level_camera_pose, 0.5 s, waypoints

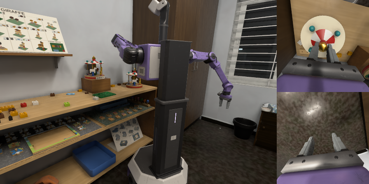R 868 469 1356, 0 100 0, -48 0 88, 60. L -38 142 1574, -1 100 0, -67 -1 -75, 29. Base. Camera 1120, 1 24 97, 100 -3 0
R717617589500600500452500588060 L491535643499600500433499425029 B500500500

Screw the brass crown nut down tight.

L491536644500600500414500449000
